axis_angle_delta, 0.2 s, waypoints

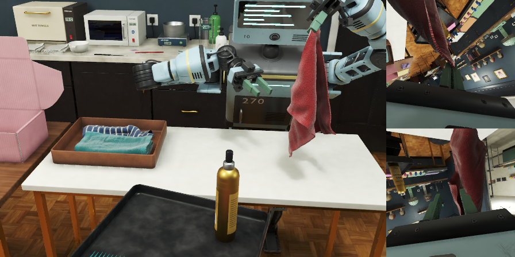R 507 -51 1062, 76 57 -31, -60 80 -1, 42. L 584 65 1278, 76 -45 -47, 64 37 68, 3. Base. Camera 1688 -160 1477, -90 -9 -43, -10 99 1

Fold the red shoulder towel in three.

right position: 0.0 0.5 0.0; rotation: 0.00 0.00 -1.00 1.5
left position: 0.3 0.2 -0.1; rotation: 0.00 0.00 1.00 1.5; gripper: 0.3
base: 0.0 0.0 0.0
